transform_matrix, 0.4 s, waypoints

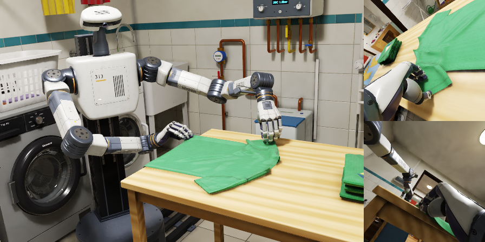R 445 212 809, 78 58 -24, 19 14 97, 0, tips 16 42 125, 22 49 125, 6 51 127, -13 47 122, -28 49 110. L 679 405 823, 0 1 -100, -89 45 0, 34, tips 15 -23 124, 21 -71 125, 4 -71 125, -13 -71 121, -28 -74 109. Base. Camera 1757 -486 1314, -86 43 -28, 47 88 -7
right matrix: -0.595 0.191 0.781 0.445 0.804 0.141 0.578 0.212 0.000 0.971 -0.238 0.809; gripper: 0.000; thumb: 0.016 0.042 0.125; index: 0.022 0.049 0.125; middle: 0.006 0.051 0.127; ring: -0.013 0.047 0.122; little: -0.028 0.049 0.110
left matrix: -0.450 -0.893 0.003 0.679 -0.893 0.450 0.006 0.405 -0.007 0.000 -1.000 0.823; gripper: 0.034; thumb: 0.015 -0.023 0.124; index: 0.021 -0.071 0.125; middle: 0.004 -0.071 0.125; ring: -0.013 -0.071 0.121; little: -0.028 -0.074 0.109
base: 0.000 0.000 0.000

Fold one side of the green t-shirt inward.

right matrix: -0.595 0.188 0.782 0.445 0.804 0.149 0.576 0.212 -0.008 0.971 -0.240 0.810; thumb: 0.020 0.079 0.104; index: 0.019 0.030 0.116; middle: 0.005 0.037 0.119
left matrix: -0.450 -0.893 0.003 0.679 -0.893 0.450 0.006 0.405 -0.007 0.000 -1.000 0.816; thumb: 0.015 -0.022 0.124; index: 0.021 -0.072 0.125; middle: 0.004 -0.072 0.125
